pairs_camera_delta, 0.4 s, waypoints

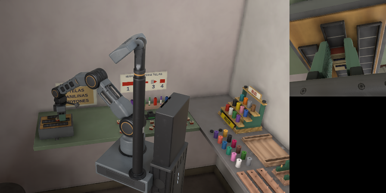R -528 136 1846, -3 89 46, 25 45 -86, 23. Base. Camera 1095, 3 -88 -47

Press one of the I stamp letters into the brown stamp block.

position x=+0 y=-3 z=-1 grip=-23 | base forward=+0 left=+0 turn_left=+0.0
